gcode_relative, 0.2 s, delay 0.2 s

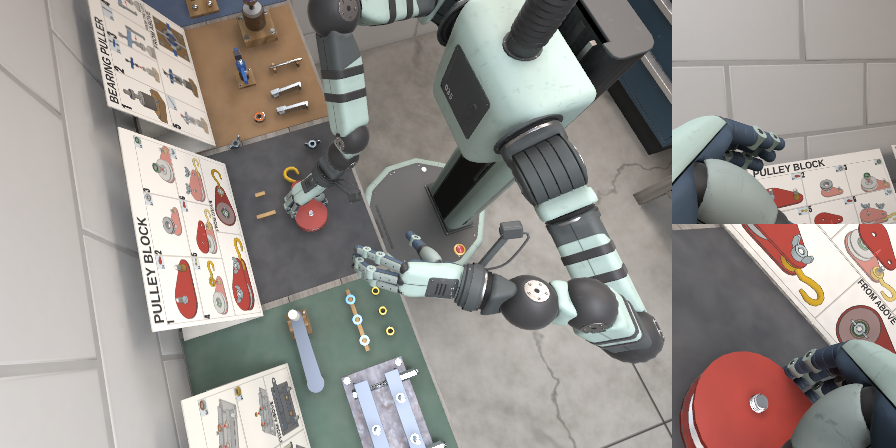R 477 36 30, 2 11 -99, 100 3 2, 73, tips 12 -4 104, 17 83 105, 3 80 105, -10 78 102. L 405 261 405, 31 -80 -52, -91 -8 -41, 81, tips 13 10 103, 18 -89 104, 3 -89 105, -11 -90 102. Base. Camera 526 368 957, -10 -28 -95, -95 32 1

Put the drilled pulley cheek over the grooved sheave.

T1 G91 G1 X0.0 Y0.0 Z0.0 A0.0 B0.0 C0.0 S58.9
